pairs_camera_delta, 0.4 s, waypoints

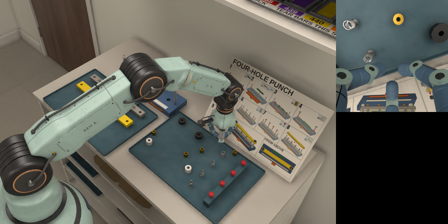R 197 92 1357, 1 69 72, 12 -72 68, 21, tips 0 -19 146, 16 9 146, -16 9 146. Base. Camera 1125, 0 -69 -73

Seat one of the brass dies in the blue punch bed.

position x=+59 y=+28 z=-13 rotation rx=-0.3 ry=-8.9 rz=-9.4 grip=+1 thumb thumb_x=+0 thumb_y=+0 thumb_z=-1 index index_x=+0 index_y=+0 index_z=+0 middle middle_x=+0 middle_y=+0 middle_z=+0 | base forward=+0 left=+0 turn_left=+0.0
